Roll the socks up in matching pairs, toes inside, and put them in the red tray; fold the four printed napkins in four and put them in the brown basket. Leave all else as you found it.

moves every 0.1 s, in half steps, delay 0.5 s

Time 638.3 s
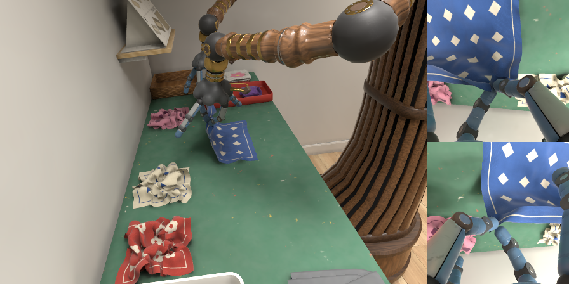C531 R479617546486597479447474419000t500487676i616500677m500506672r384500677e541513645 L483617479482597519565526429000t500503675i646500658m500484675r354500658e566531390

R516522501e500510496 L514522499e500508504
R516520501 L516520501
R526520502 L524520503
R534520504 L532520502
R538520504 L536520502
R540522504 L536520502
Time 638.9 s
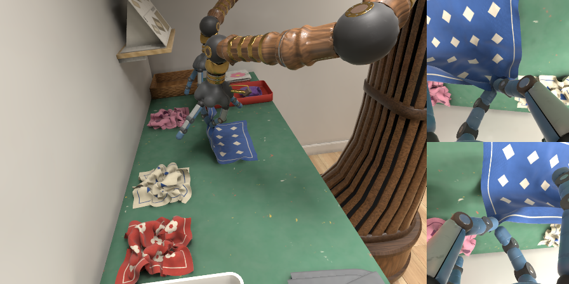C531 R480620546486597479447474419000t500487676i616500677m500506672r384500677e541515645 L485620479482597519565526429000t500503675i646500658m500484675r354500658e567533389

R538522504 L536522502
R536522504e508514505 L536522502
R538522504e506512504 L534522502
R538520504 L536522502
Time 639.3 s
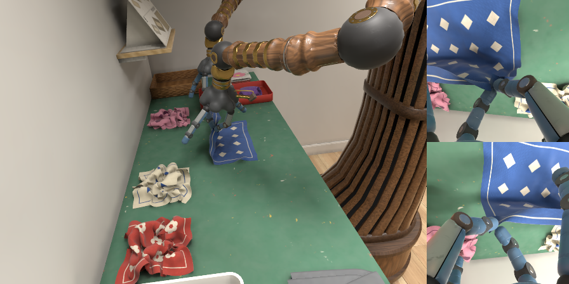C531 R486625546486597479447474419000t500487676i616500677m500506672r384500677e543518647 L490625479482597519565526429000t500503675i646500658m500484675r354500658e570536388

R536520504 L534520502500500498500e508508500
R534520504502500498500 L532520502498500496500
R534520502504500498500 L532522502
R534522502504500498500 L532522502498500498500
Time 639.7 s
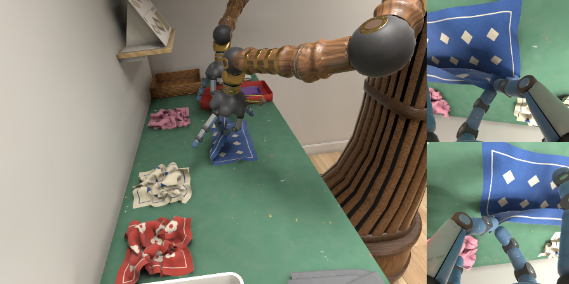C531 R494630547486597479447474419000t500487676i616500677m500506672r384500677e546521649 L498630479482597519565526429000t500504675i646500658m500484675r354500658e575540386

R534522502504500498500 L534520502498500498500
R534520504504500498500 L532520502496500498500
R534520504 L532520502496500496500
R534522504502500498500e502510496 L532520502
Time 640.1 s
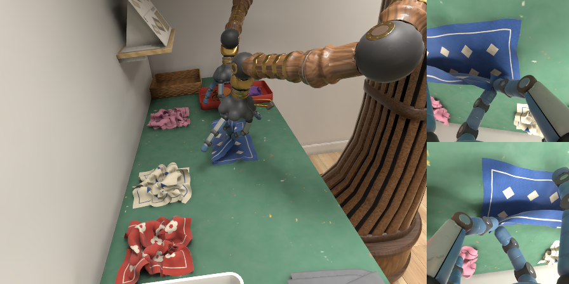C531 R501635548486597479446475419000t500487676i616500677m500506672r384500677e548524650 L505635479484597518566524429000t500504675i646500658m500484675r354500658e578542385

R528518502504500498500 L526518500498500498500
R522514501 L522516501498500498500
R518514501502498498500 L518514501498500498500
R518514503504500498500 L518512503498500498500
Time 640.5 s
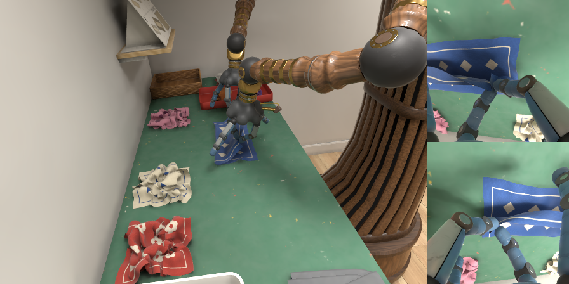C531 R509640548488598482446478419000t500487676i616500677m500506672r384500677e550528650 L512640480485598516566522428000t500504675i646500658m501484675r354500658e580544386

R518512503 L520512503498500496500
R518512501502500498500 L518512501
R512508501 L512508501498500500500
L504502500498500500500
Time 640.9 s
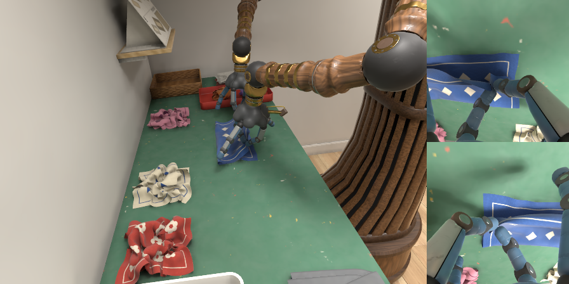C531 R514644549489598484446480418000t500487676i616500677m500506672r384500677e550529650 L517644480487598515566520428000t500504675i646500658m501484675r354500658e582547386

L502498500
hold
hold
hold
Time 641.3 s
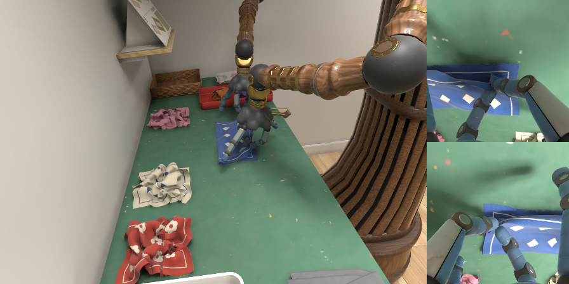C531 R518647549491598485446483418000t500487676i616500677m500506672r384500677e550531649 L520647480488598513567518428000t500504675i646500658m501484675r354500658e582548386

hold
hold
hold
hold
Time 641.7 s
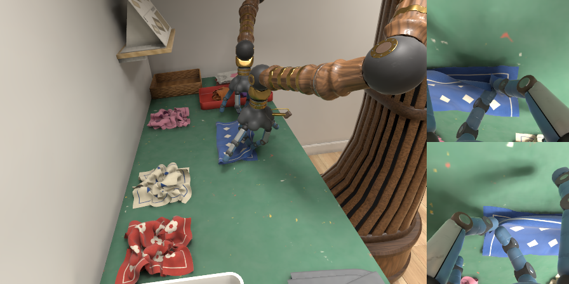C531 R518647549491599485446483418000t500487676i616500677m500506672r384500677e550531649 L521647480488599513567517427000t500504675i646500658m501484675r354500658e582548387

hold
hold
hold
hold
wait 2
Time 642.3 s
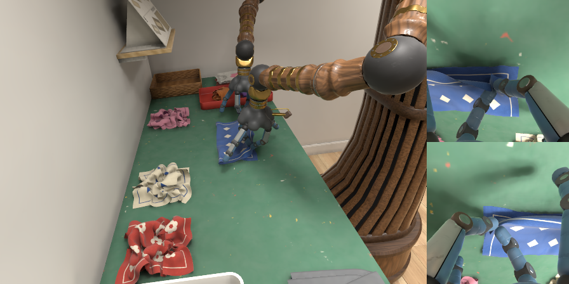C531 R518647549491599485446483418000t500487676i616500677m500506672r384500677e550531649 L521647480488599513567517427000t500504675i646500658m501484675r354500658e582548386

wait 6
R482482499 L480482499e482486501
R462464496500500502500 L460464498502500502500e472476504
R452456497498500502500 L452458497
R452458497 L452458495
R454458497 L454458497500500502500
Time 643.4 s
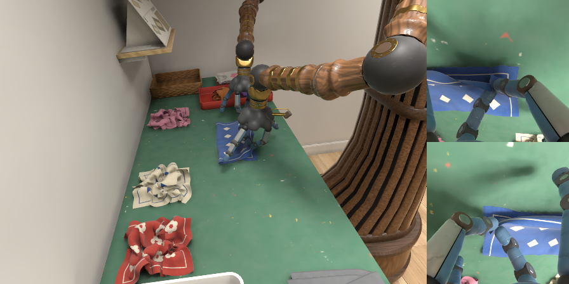C531 R518647549491599485446483418000t500487676i616500677m500506672r384500677e550531649 L521647480488599513567517427000t500504675i646500658m501484675r354500658e582548386

R456458497498500502500e481472489 L454456497
R454456495e481470489 L454458497502500502500
R454458495e483474489 L454458497
R454458495498500502500e485478489 L454458497502500502500
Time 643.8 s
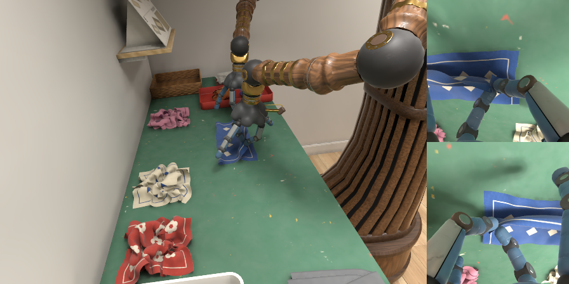C531 R509640549490598485446482418000t500487676i616500677m500506672r384500677e547525648 L512640480488598514566518428000t500504675i646500658m501484675r354500658e576543387

R458460497e485478489 L456460499
R460470498 L460470498
R466482496 L466482496500500502500
R468488496 L470486498
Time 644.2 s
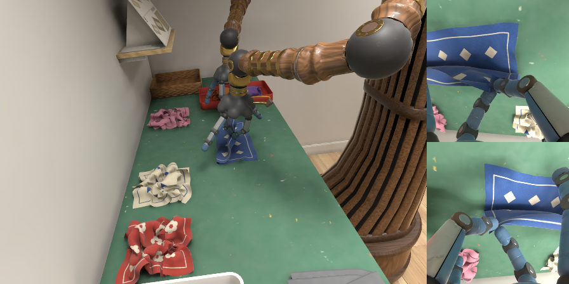C531 R498631548489598484446481418000t500487676i616500677m500506672r384500677e544519646 L501631479487598514566519428000t500504675i646500658m501484675r354500658e571537388

R470488498 L470488498e479488515
R468486498 L468488496
R470488496 L470488498
R474498498 L474498498
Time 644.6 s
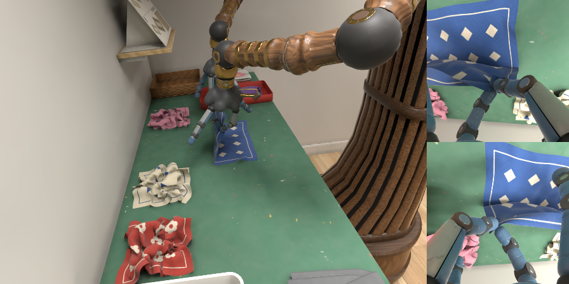C531 R489624547489598483446480418000t500487676i616500677m500506672r384500677e541515644 L491624479487598515566520428000t500504675i646500658m501484675r354500658e567534390

R478510499 L478508497
R482514499e491510481 L480512497
R482514497e491508481 L480512497
R480512497e491510479 L480512499
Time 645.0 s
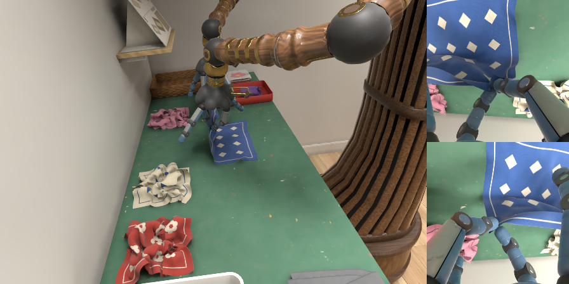C531 R481621546489598483446480418000t500487676i616500677m500506672r384500677e539514641 L484622478486598515566521428000t500504675i646500658m501484675r354500658e563532393

R484512499 L484514499
R504510502 L504512500
R528510502 L526510502
R538508504 L536508504e511506491
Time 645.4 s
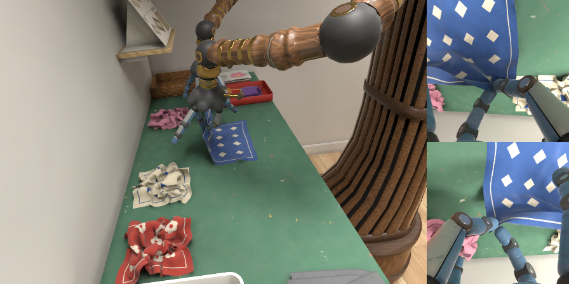C531 R476624546489598483446480418000t500487676i616500677m500506672r384500677e537516638 L478624478486598515566520428000t500504675i646500658m501484675r354500658e561533396

R540510504 L538510504e511506491
R536514504 L536514502
R534520504500500498500 L532520502
R532522504502500498500 L532522502498500498500
